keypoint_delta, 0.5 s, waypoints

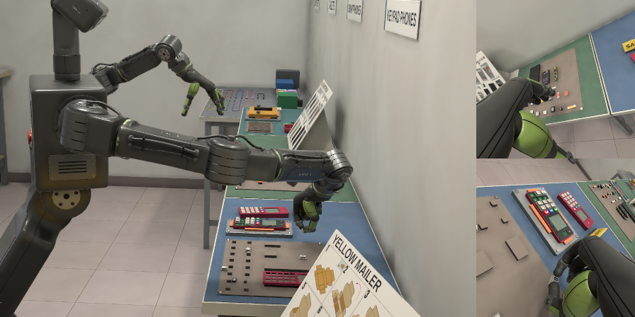R 182 579 1560, 0 100 0, -39 0 92, 3, tips 18 34 106, 18 58 109, 6 45 65, -10 42 57, -22 41 52. L -101 361 2013, 0 100 0, -95 0 -31, 96, tips 15 12 123, 21 -106 124, 4 -106 125, -13 -107 122, -28 -104 102. Base. Camera 1505, 1 24 97, 100 -3 0

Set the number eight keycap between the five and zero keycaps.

R394497587492501502508501497t501505498i501496497m500500501r500499500l500500500 L500500500500500499500500499 B500500500
